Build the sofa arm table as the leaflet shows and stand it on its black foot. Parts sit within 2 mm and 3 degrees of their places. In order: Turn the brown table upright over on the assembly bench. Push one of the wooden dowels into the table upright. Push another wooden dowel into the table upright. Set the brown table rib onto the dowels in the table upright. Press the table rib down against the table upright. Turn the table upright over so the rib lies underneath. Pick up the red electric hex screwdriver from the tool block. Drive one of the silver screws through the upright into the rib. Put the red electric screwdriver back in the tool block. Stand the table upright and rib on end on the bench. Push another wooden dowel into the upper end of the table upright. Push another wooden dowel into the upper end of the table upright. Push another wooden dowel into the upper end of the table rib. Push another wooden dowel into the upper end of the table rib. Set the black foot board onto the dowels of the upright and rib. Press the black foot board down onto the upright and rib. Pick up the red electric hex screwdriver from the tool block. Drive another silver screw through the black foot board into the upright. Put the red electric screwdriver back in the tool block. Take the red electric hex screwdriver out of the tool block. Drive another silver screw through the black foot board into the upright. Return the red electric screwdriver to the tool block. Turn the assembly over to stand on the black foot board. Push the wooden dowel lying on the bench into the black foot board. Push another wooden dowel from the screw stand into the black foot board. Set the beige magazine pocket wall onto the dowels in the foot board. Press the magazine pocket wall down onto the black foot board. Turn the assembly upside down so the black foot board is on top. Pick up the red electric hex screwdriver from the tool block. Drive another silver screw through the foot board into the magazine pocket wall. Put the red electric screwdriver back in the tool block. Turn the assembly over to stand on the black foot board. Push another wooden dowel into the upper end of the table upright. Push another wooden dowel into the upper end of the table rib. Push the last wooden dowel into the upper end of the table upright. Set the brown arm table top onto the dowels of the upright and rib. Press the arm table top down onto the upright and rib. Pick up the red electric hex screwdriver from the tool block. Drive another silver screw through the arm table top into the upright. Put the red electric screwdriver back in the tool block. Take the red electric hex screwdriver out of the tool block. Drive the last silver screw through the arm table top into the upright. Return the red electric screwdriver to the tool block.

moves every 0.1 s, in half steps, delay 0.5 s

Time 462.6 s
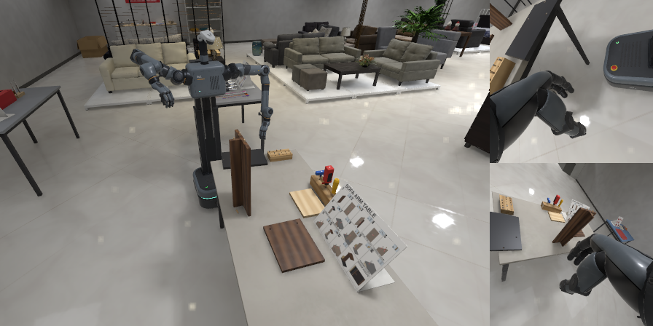C533 R377635626500600500582500443045t517516624i526578624m506578624r485578621e311582715 L537763769510597522541475588073t517498624i528409625m506409625r483409621e534630812

R500542500e500542500 L500542500e500542500
R498540501e500542500 L500540500e500542500
R498542501e500542500 L500542500e500542500
R500542500e500542500 L500544500e500544500
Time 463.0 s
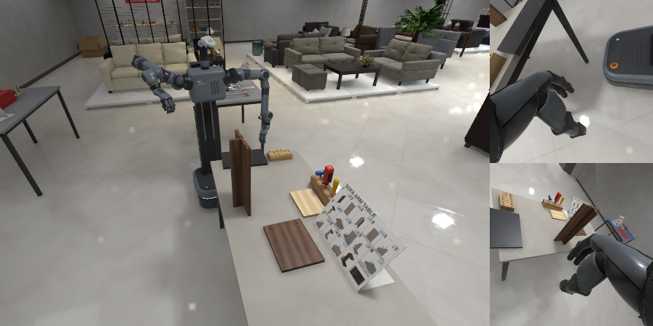C533 R377644626500600500582500443045t517516624i526578624m506578624r485578621e311591715 L537772769510597522541476588073t517498624i528409625m506409625r483409621e534640812

R500542500e500542500 L500542500e500542500
R500540500e500542500 L500540500e500540500
R500542500e500542500 L500542500e500542500
R500540500e500542500 L500540500e500540500
